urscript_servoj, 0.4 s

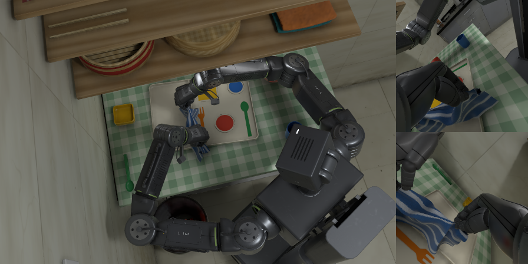R joints 79 21 -67 89 75 -69 1, 557 37 925, 7 1 -100, 46 89 4, 0, tips 12 34 105, 19 43 106, 4 42 106, -11 38 102, -23 40 92. L joints 86 49 -80 111 117 -71 -48, 416 91 907, 0 -1 -100, 30 95 0, 0, tips 10 -30 103, 15 -39 104, 3 -40 104, -11 -39 102, -24 -40 92. Torso joints 599. Base. Camera 9 363 2277, 31 -20 -93, -67 -74 -6
servoj([1.3746, 0.3662, -1.1708, 1.5607, 1.3020, -1.2032, 0.0183]) # right
rq_move(255) # right
set_thumb([0.012, 0.034, 0.105]) # right
set_index([0.019, 0.043, 0.106]) # right
set_middle([0.004, 0.042, 0.106]) # right
set_ring([-0.011, 0.038, 0.102]) # right
set_little([-0.023, 0.040, 0.092]) # right
servoj([1.5025, 0.8566, -1.4026, 1.9444, 2.0407, -1.2380, -0.8446]) # left
rq_move(255) # left
set_thumb([0.010, -0.030, 0.103]) # left
set_index([0.015, -0.039, 0.104]) # left
set_middle([0.003, -0.040, 0.104]) # left
set_ring([-0.011, -0.039, 0.102]) # left
set_little([-0.024, -0.040, 0.092]) # left
set_torso([0.599])
set_base([0.000, 0.000, 0.0000])

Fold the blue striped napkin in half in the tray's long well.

servoj([1.3715, 0.3701, -1.1712, 1.5646, 1.2989, -1.2013, 0.0197]) # right
set_thumb([0.015, 0.055, 0.096]) # right
set_index([0.017, 0.031, 0.101]) # right
set_middle([0.004, 0.036, 0.103]) # right
set_ring([-0.010, 0.039, 0.103]) # right
servoj([1.4277, 0.9381, -1.3813, 1.9706, 2.0300, -1.2472, -0.9219]) # left
set_thumb([0.014, -0.045, 0.098]) # left
set_index([0.017, -0.029, 0.100]) # left
set_middle([0.004, -0.038, 0.103]) # left
set_little([-0.023, -0.041, 0.092]) # left
